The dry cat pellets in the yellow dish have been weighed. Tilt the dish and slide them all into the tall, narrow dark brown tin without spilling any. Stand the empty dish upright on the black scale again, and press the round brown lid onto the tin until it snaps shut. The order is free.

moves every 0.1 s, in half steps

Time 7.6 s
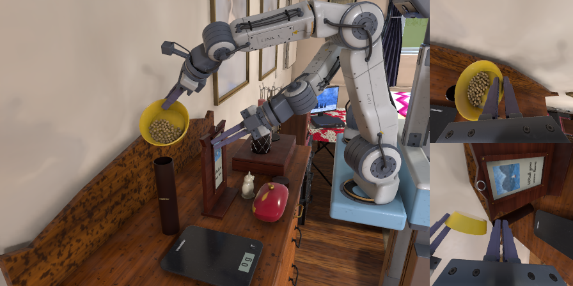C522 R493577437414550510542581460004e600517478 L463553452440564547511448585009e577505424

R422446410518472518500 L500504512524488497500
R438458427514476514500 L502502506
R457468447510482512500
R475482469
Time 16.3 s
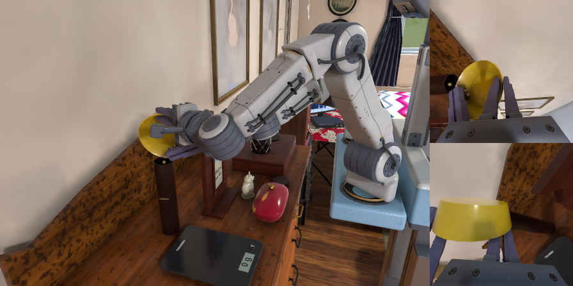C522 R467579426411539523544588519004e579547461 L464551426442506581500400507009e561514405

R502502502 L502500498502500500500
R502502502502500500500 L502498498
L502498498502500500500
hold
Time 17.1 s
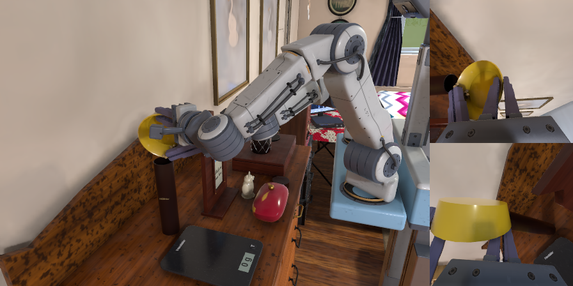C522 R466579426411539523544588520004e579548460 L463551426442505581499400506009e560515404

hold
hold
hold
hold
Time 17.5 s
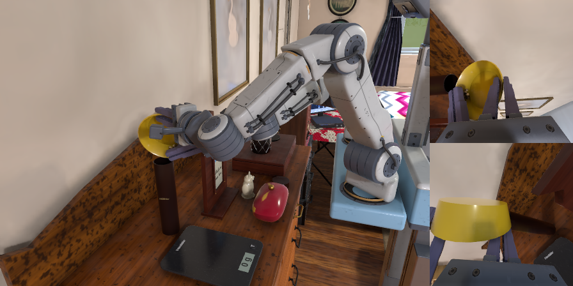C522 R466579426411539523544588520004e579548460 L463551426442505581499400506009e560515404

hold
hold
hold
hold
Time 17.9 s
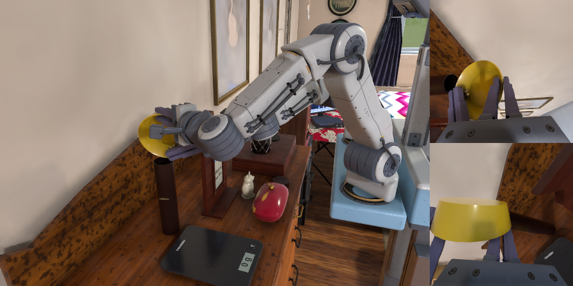C522 R466579426411539523544588520004e579548460 L463551426442505581499400506009e560515404

hold
hold
hold
hold
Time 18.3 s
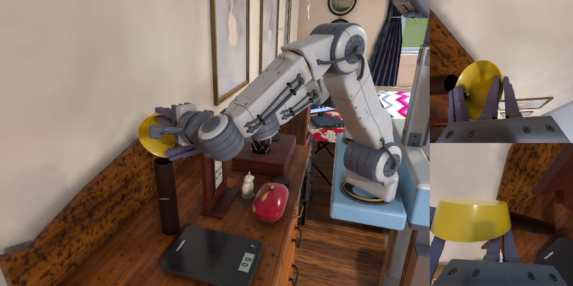C522 R466579426411539523544588520004e579548460 L463551426442505581499400506009e560515404

hold
hold
hold
hold
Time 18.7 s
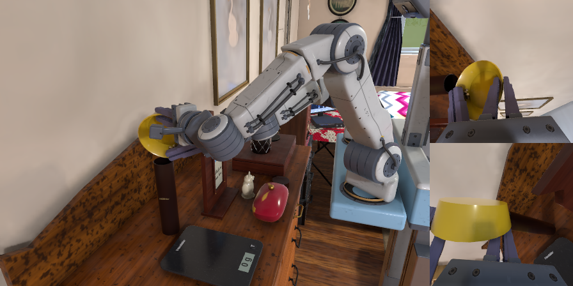C522 R466579426411539523544588520004e579548460 L463551426442505581499400506009e560515404

hold
hold
hold
hold
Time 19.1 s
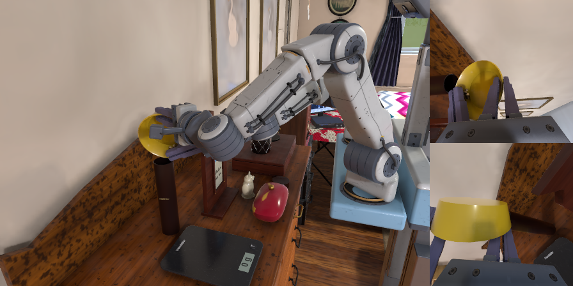C522 R466579426411539523544588520004e579548460 L463551426442505581499400506009e560515404

hold
hold
hold
hold
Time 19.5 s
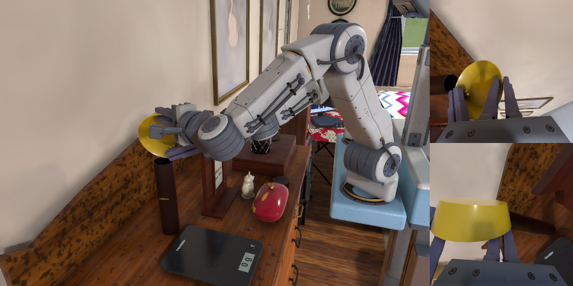C522 R466579426411539523544588520004e579548460 L463551426442505581499400506009e560515404

hold
hold
hold
hold
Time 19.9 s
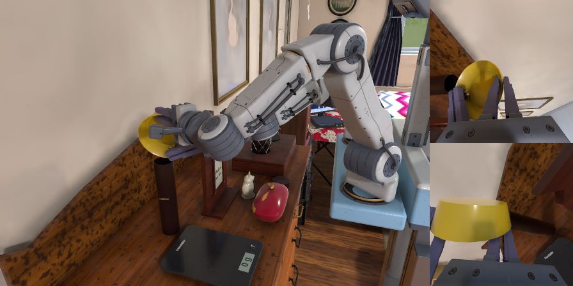C522 R466579426411539523544588520004e579548460 L463551426442505581499400506009e560515404

hold
hold
hold
hold
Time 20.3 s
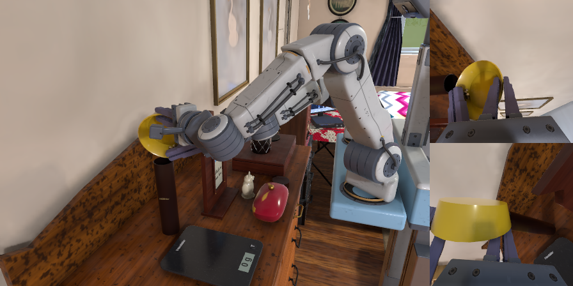C522 R466579426411539523544588520004e579548460 L463551426442505581499400506009e560515404

hold
hold
hold
hold
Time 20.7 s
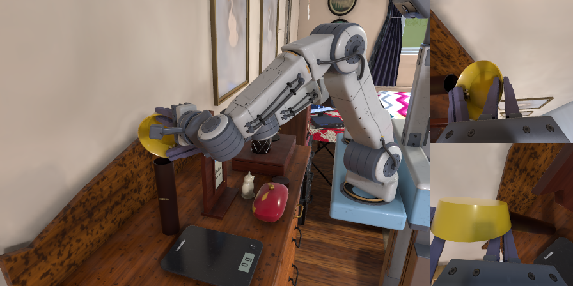C522 R466579426411539523544588520004e579548460 L463551426442505581499400506009e560515404

hold
hold
hold
hold
hold
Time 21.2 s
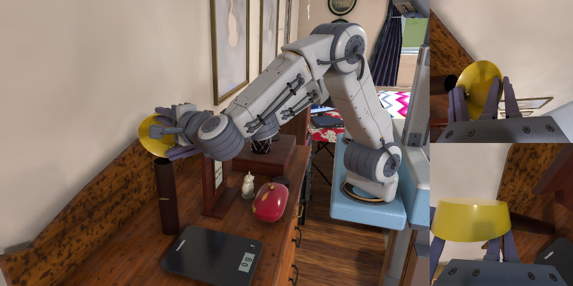C522 R466579426411539523544588520004e579548460 L463551426442505581499400506009e560515404

hold
hold
hold
hold
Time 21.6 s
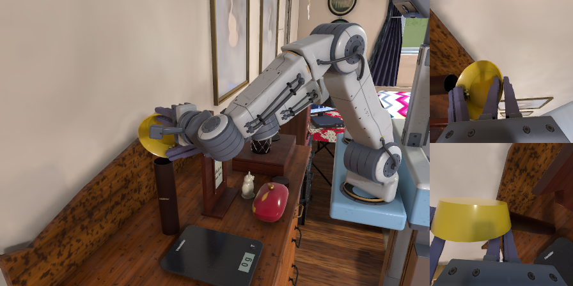C522 R466579426411539523544588520004e579548460 L463551426442505581499400506009e560515404

hold
hold
hold
hold
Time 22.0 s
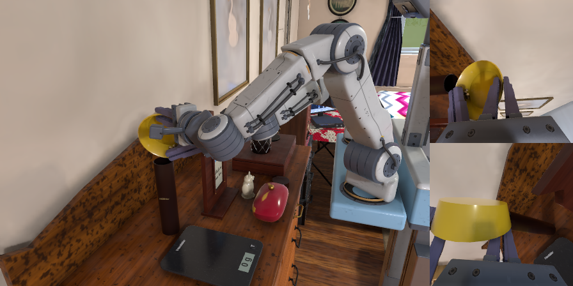C522 R466579426411539523544588520004e579548460 L463551426442505581499400506009e560515404

hold
hold
hold
hold
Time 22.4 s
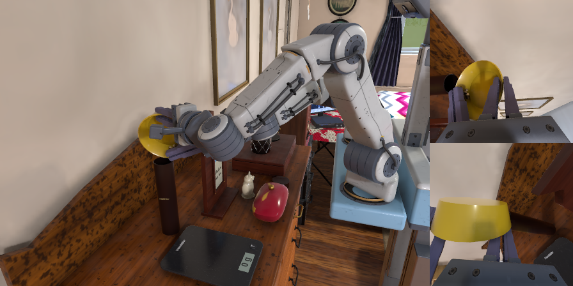C522 R466579426411539523544588520004e579548460 L463551426442505581499400506009e560515404

hold
hold
hold
hold
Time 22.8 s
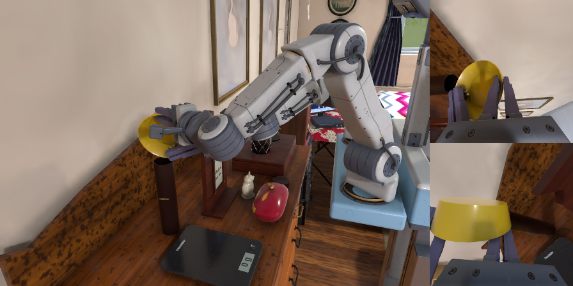C522 R466579426411539523544588520004e579548460 L463551426442505581499400506009e560515404

hold
hold
hold
hold
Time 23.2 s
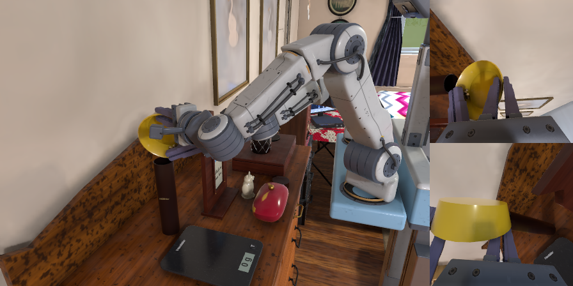C522 R466579426411539523544588520004e579548460 L463551426442505581499400506009e560515404

hold
R502498500 L500498500
R498498502498500500500 L498498502
R496498502 L494496502498500500500
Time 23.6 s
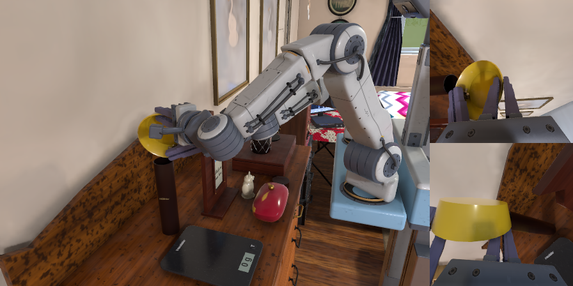C522 R466579426411539523544588520004e579548460 L463551426442505581499400506009e560515404

R494498502 L494496502
R498498500498500500500 L494496502
R500498500 L496498502498500500500
R504498500 L498500502
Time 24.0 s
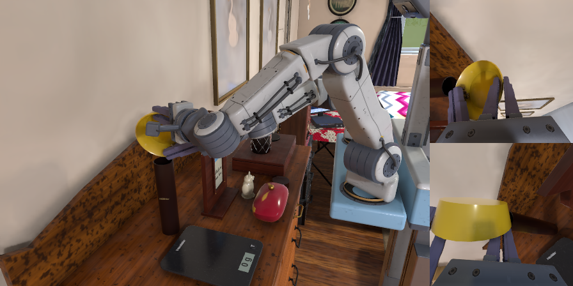C522 R465578426411540523544588519004e578550460 L461550426442506581499400507009e560515405

R506498500498500502500 L498500500
R506498500 L498500500
R506498498 L498500500500500502500
hold
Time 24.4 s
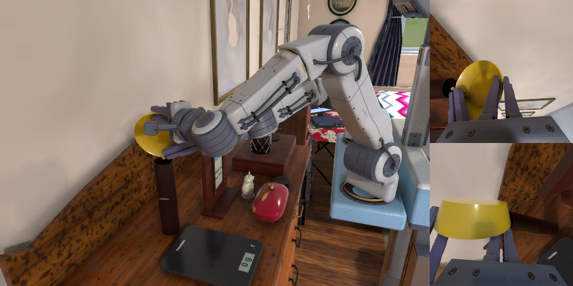C522 R465578426411539522543588518004e578549460 L461550427442507581499400508009e559515405

R506498498 L500500502
R506498498498500500500 L498500502500500500500
hold
R506498500 L498500500498500500500
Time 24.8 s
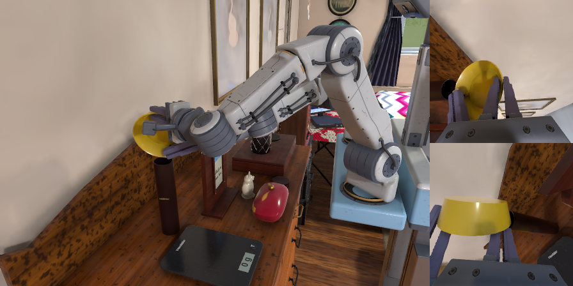C522 R465578425411539522543588517004e578549460 L460550427442507581500400508009e559515405

R506498500 L500498500
R508498500 L500498500
R510498498 L500500500
R510498498
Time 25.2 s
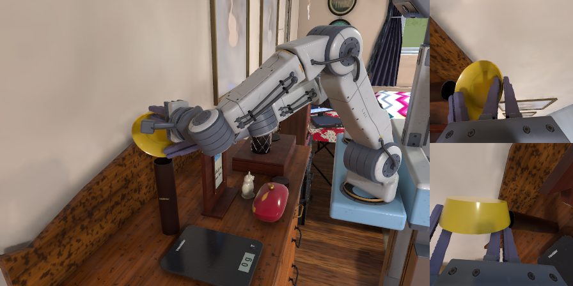C522 R465577425411540522543588517004e578549460 L459550427442508581500400509009e559516405

R512496498
R512496498 L502498498
R512496498 L500498500
R512498498
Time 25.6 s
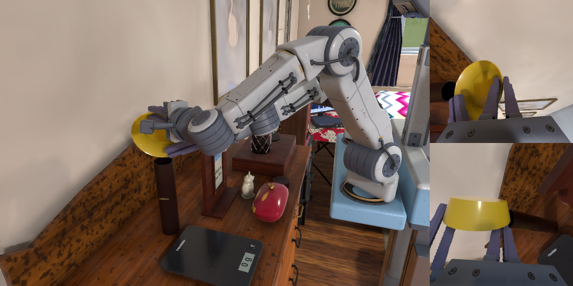C522 R467576425411540522543588517004e579548460 L459550427442508581500400509009e558516405

R510498498 L500500500
hold
hold
hold
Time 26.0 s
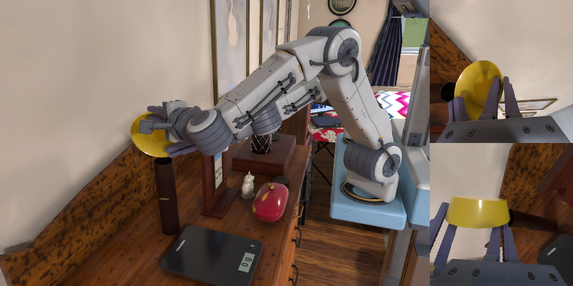C522 R467576424411540522543588517004e580547460 L458550427442508581500400509009e558516405

hold
hold
hold
hold
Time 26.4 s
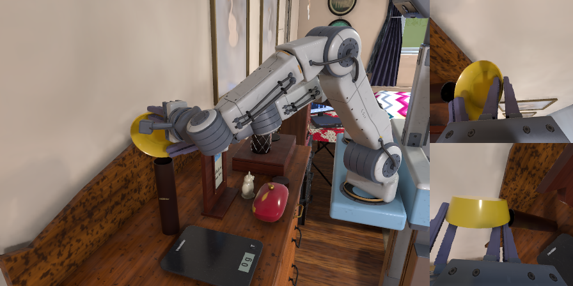C522 R467576424411540522543588517004e580547460 L458550427442508581500400509009e558516405

hold
hold
hold
hold
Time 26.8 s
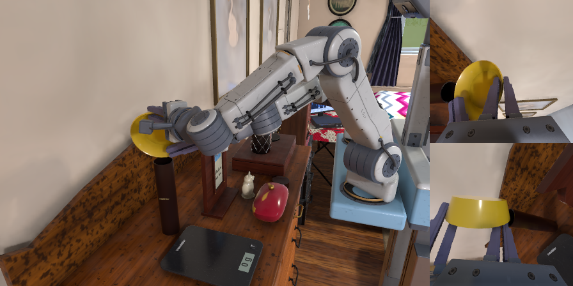C522 R467576424411540522543588517004e580547460 L458550427442508581500400509009e558516405

hold
R522494498 L504496508494500500500
R542486493 L506490518486500502500
R574476494498500498500 L509484536474500503500
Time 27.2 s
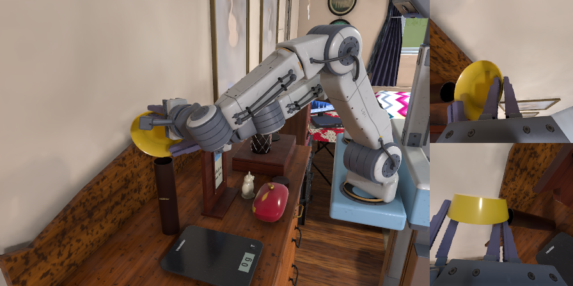C522 R470575424411540522543588517004e581545460 L459550429442511581500401514009e559515406

R596474504496498496500 L511478548464500505500
R609486530490496490500 L513474556456504505500
R611504560486494486500 L517472558454510507500
R610520584482494482500 L521474552454518507500
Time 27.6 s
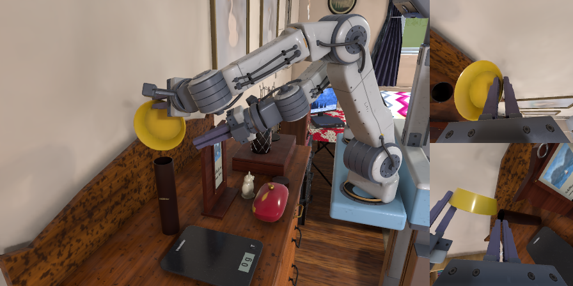C522 R486573428412544517547587513004e592529467 L460546438444528578503407536009e565511412

R608530598480494480500 L525478541456522507500
R604530604480494478500 L524482519456526509500
R600526608480492478500 L522486500458528511500
R590514614480492478500 L520492480458528513500
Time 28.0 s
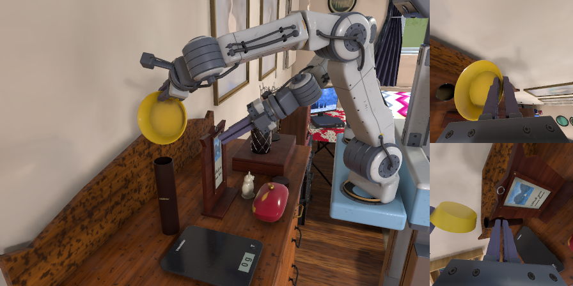C522 R500576443416554510554584507004e604513483 L463543441452543577512417554009e566510414

R581502618480492478500 L519500468458528513500
R565486623480492478500 L521506460460528515500
R551472625482492478500 L523512455460528517500
R533460621482494480500 L525520455462528519500
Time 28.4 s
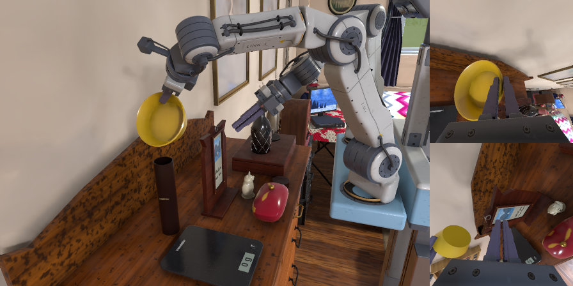C522 R511575465424565498565576500004e617505500 L466544435460558571530435569009e563511413

R519450618484494482520 L527526455462528519500
R508442614484496486500 L529532455464526519500
R502438610486494486536 L529536455464526521500
R500436610486494486500 L533542455464526523500
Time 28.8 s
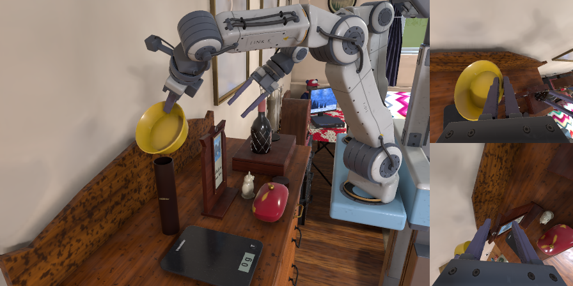C522 R512566484430570490571570495048e627503509 L470549428464567564547453575009e564511412

R500432610486492486524 L535550453465528525500
R500434606486492486500 L537558451465528525500
R500434602486492488508 L539566451467528527500
R500446584488494490500 L541574451467528529500
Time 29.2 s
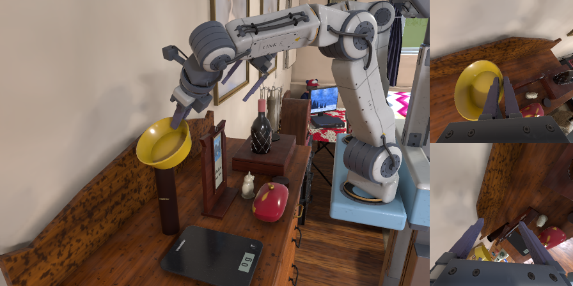C522 R512555501436574482576564492080e629503511 L475558421463573557563475574009e568509412

R501460566490494492500 L545582451467528531500
R503474540 L545588453469528533500
R502488522 L547594457469528533500
L547602459471528533500
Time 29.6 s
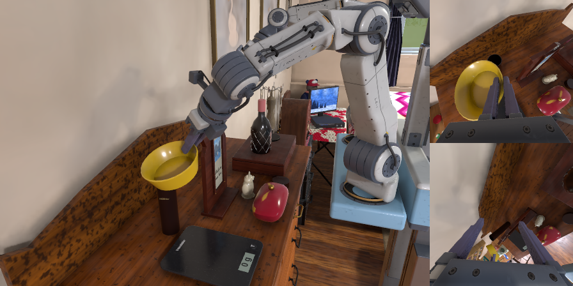C522 R512551508438576478578562492080e627503512 L481572414458575550576499565009e574507413

L551610461471530535500
L553618465475530535500
L555626467477530533500
L559632473483530526500
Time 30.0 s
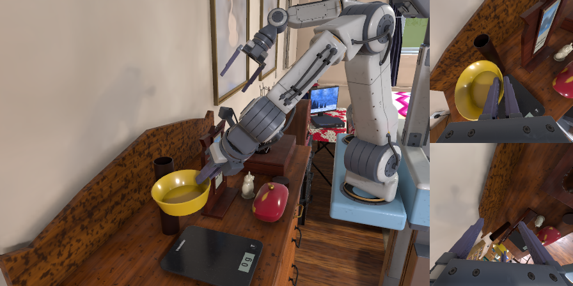C522 R512551508438576478578562492080e626503512 L489591408452573548583522551009e576507411

L562638479486530520500
L562634485490530514500
L560628491494528508500
L552610495496524504500
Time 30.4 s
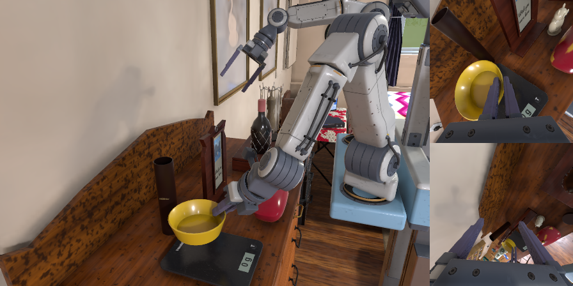C522 R512551508438576478578562492080e626503512 L498612406454572552588530536009e570511403

L540588497498516502500
L526568499498510502500
L514554500498506502500
L508546498
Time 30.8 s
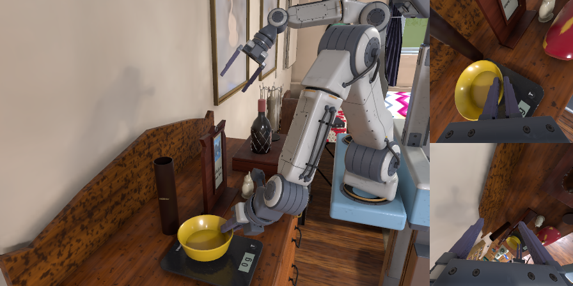C522 R512551508438576478578562492080e626503512 L502623406457572554590531530009e564516397

L504540498
L504530498
hold
hold
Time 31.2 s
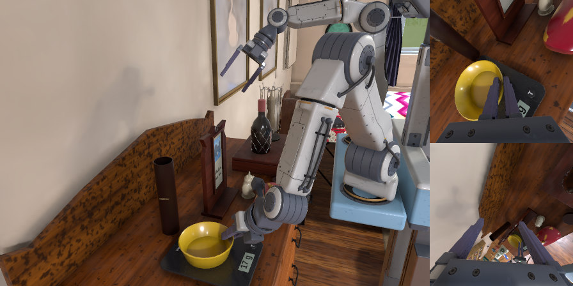C522 R512551508438576478578562492080e626503512 L502628406457572554590531530009e561518394

hold
hold
L502502500500500500522
hold
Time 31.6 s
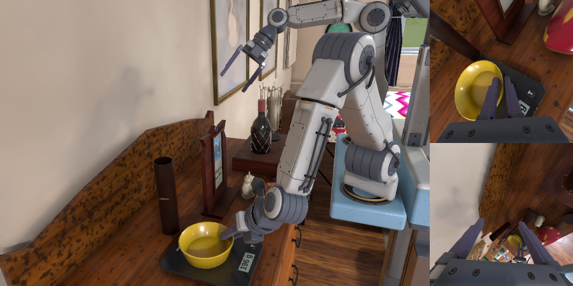C522 R512551508438576478578562492080e626503512 L502628406457572554590531530029e561518394

hold
hold
L504498498
L512486488
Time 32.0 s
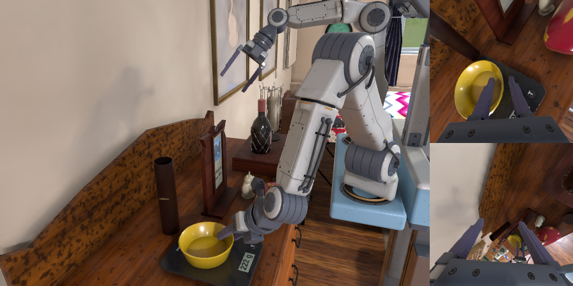C522 R512551508438576478578562492080e626503512 L502628406457572554590531530031e560518394

L521468476
L531440461
L539416457500502500504
L545398473498508498500
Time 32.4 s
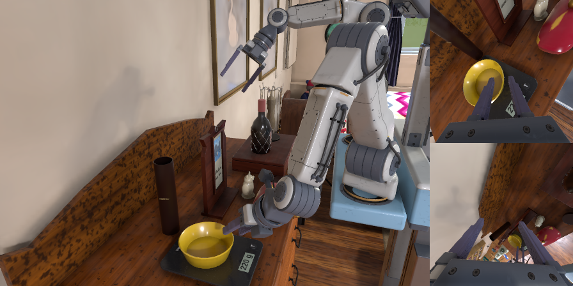C522 R512551508438576478578562492080e626503512 L506618401457572554590532530035e567515396

L550396503496516496510
L553414545492528494500
L556438581488538492506
L556456605486546492500
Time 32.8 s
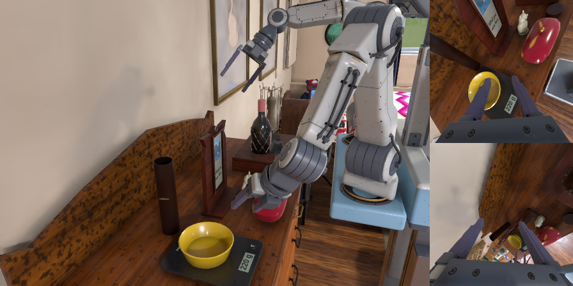C522 R512551508438576478578562492080e626503512 L514605408467576556594530514047e577508405

L556464615486548492506
L557468617486548490500
L556468615486548490507
L556468613486548490500
